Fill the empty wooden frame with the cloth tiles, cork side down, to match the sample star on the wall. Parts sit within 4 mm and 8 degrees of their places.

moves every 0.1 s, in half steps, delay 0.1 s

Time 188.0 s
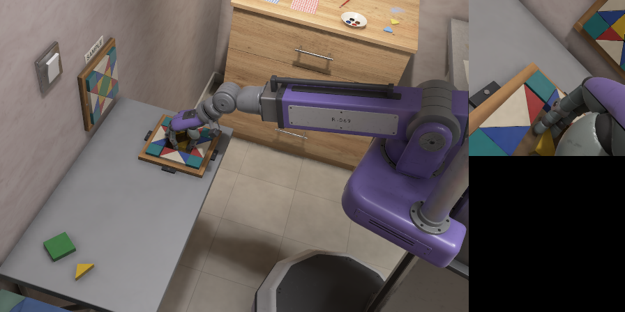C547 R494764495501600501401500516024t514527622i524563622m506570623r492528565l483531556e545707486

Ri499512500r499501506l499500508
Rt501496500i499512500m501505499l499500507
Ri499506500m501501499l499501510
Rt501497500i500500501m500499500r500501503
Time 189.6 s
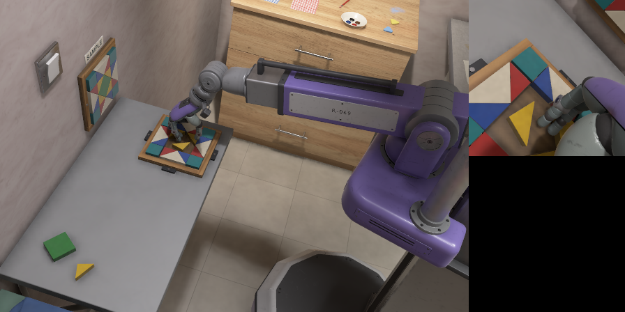C547 R498762502525597496405526516038t515521622i523574623m506574623r492531578l482532570e535701495

R524498474
R517498480
R511500488
hold
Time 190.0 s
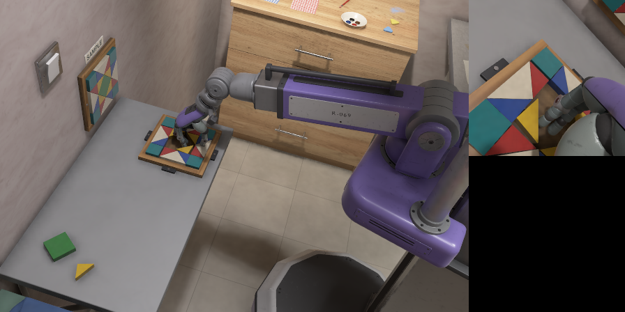C547 R502762497525597496405525516038t515521622i523574623m506574623r492531578l482532570e540701490

R502498499
Ri501500499
hold
R502498501
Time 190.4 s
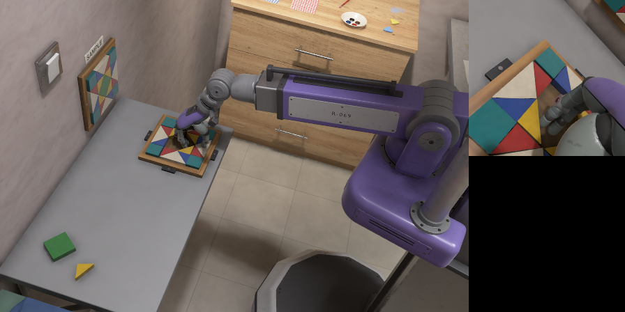C547 R502762496525597496405526516038t515521622i523574623m506574623r492531578l482532570e540701490

Ri501499500
R502490501
R499476504
R495466497500502500500t500501500i499500500m500499500
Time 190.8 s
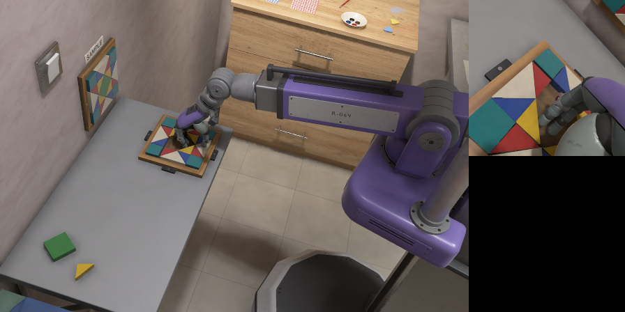C547 R502761496525597496405526516038t515521622i524574623m506574623r492531578l482532570e540701490

R488464481500504500500t500506499i499498500m500496499r500500498l501500500
R478470461501506502500t500512497i499496499m500494498r500499496l501499497
R466486439501508502500t499501500i500498500m500499500r499500500l500500501
R457496423501512504500r500500501
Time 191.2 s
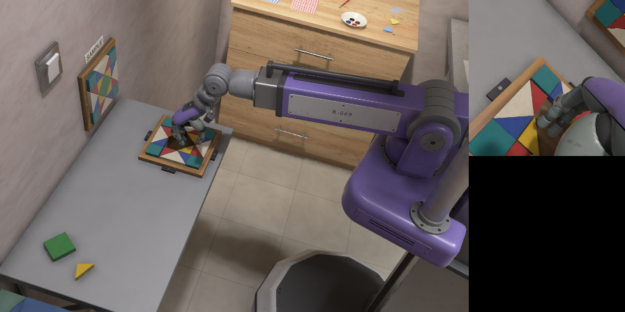C547 R500755492525597496405525518031t515526621i524572623m506571622r492531577l482532569e538696486

R451498412499514504500
R450498408499514504500
R449498404499514504500
R449498404502514506500
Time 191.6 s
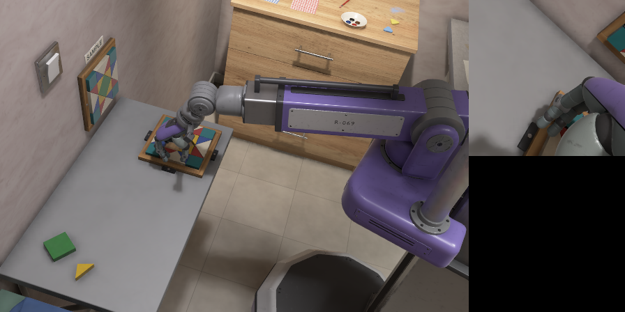C547 R488755472522597494407523528033t514524622i524572623m506572623r492531578l481532571e530696471

R450498406502514506500
R448498407499514504500
R448498407499514504500
R450498406501514504500
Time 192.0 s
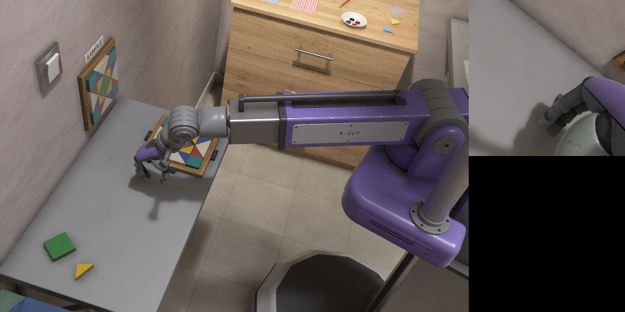C547 R477755452518598493410520538033t514523622i524572623m506572623r492531578l482532571e520696452

R450498406502514506500
R450498406502514506500
R450498406501514504500
R447498405501514504500
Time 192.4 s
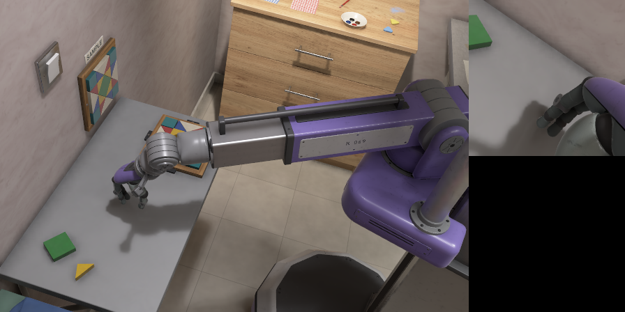C547 R465755433515599493414516548033t514523622i524572623m506572623r492531578l482532571e510697434

R447498405501514504500
R450498406501514504500
R450500406501514504500
R451504410501514504500
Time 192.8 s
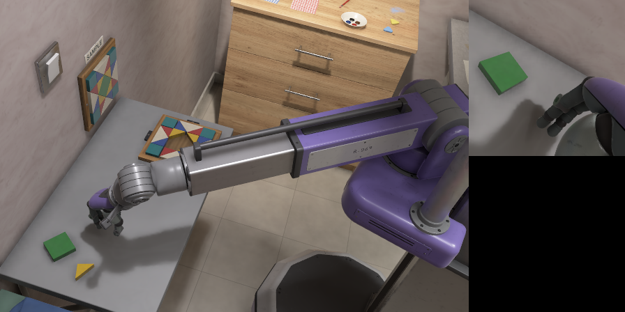C547 R454755412512599493419514557033t514523622i524572623m506572623r492531578l482532571e498698414

R454508415501512504500
R461512432501510504500
R473512452501508504500
R485510469
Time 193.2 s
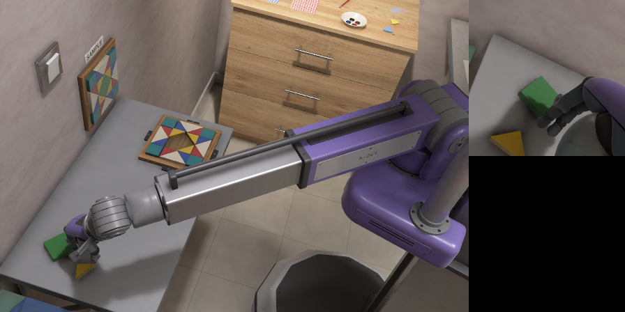C547 R444757396509599493424511564033t514523622i524572623m506572623r492531578l482532571e488700396

R494504487
hold
hold
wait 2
R502514501
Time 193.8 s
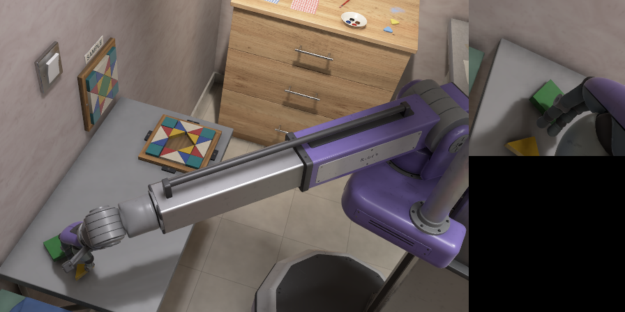C547 R443758393508599493424510564033t514523622i524572623m506572623r492531578l482532571e486702392

R502528501
R501532502
R500526500500502500500t501502500m500498500
R502518501t501506500i500496500m500495500
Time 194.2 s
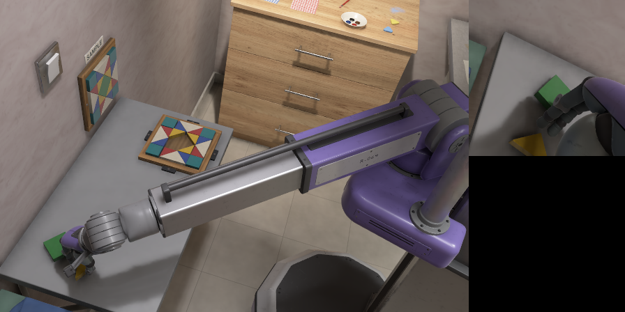C547 R443763393508599493424510564033t514523622i524572623m506572623r492531578l482532571e486706392

R502510501i500492500m500495500
Rt500505500i500490500m500495500
R500500500t500504500i500496500m500495500
Rt500504500i500496500m500495500
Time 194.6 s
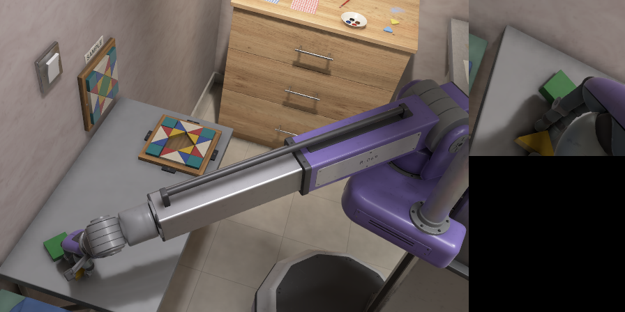C547 R443766393508599493425511565023t515528622i524566623m506567623r492531578l482532571e485709391

Rt500499500i499500500m500497500
R502498501t500508497i499496499m500497498r500500498l501500499
Rt501516494i499493498m500493496r500499496l501499497
Rt502522491i499489497m499491495l502499496
